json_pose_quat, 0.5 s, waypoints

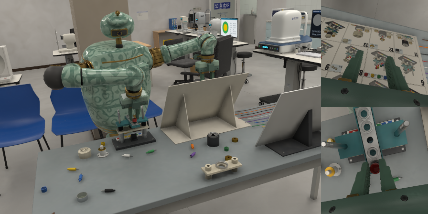R 430 -162 149, -32 12 -94, 35 93 0, 18. L 469 278 201, 0 -1 -100, 36 93 -1, 41. Base. Camera 1401 -796 603, -73 59 -34, 65 76 -7
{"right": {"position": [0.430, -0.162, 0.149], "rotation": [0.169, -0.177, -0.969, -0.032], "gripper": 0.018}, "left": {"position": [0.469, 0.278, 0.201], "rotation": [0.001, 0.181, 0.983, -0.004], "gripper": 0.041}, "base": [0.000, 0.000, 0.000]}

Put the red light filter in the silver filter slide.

{"right": {"position": [0.429, -0.161, 0.139], "gripper": 0.000}, "left": {"rotation": [0.000, 0.181, 0.983, -0.003]}}
